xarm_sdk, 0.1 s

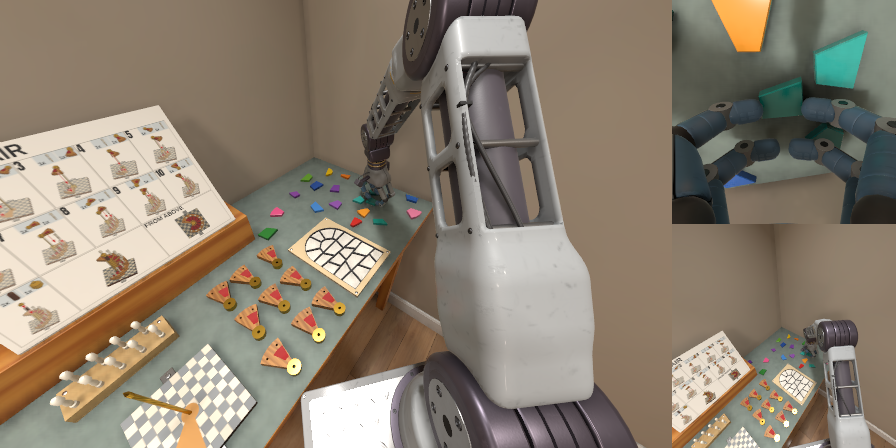R 926 -110 814, 7 -15 -99, 90 43 0, 29, tips 18 -24 131, 18 22 131, -18 11 128, -18 -12 128. Base. Head -12 44. Camera 313 173 1322, 70 -15 -70, -21 -98 0
arm.set_servo_cartesian([925.6, -110.4, 813.6, -179.9, 9.7, 115.5])
arm.set_gripper_position(198)
arm.move_thumb(18.4, -23.6, 131.3)
arm.move_index(18.4, 21.7, 131.4)
arm.move_middle(-18.4, 11.3, 127.7)
arm.move_ring(-18.4, -11.7, 127.8)
base.move(0.0, 0.0, 0.0)
head.move(-12.0, 44.1)

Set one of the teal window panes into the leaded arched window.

arm.set_servo_cartesian([925.7, -110.4, 827.0, -179.9, 9.7, 115.5])
arm.set_gripper_position(98)
arm.move_thumb(18.4, -17.5, 128.5)
arm.move_index(18.4, 11.4, 126.9)
arm.move_middle(-18.4, 11.1, 127.7)
arm.move_ring(-18.4, -12.3, 127.7)
base.move(-0.1, 0.1, 0.0)
head.move(-11.9, 44.1)
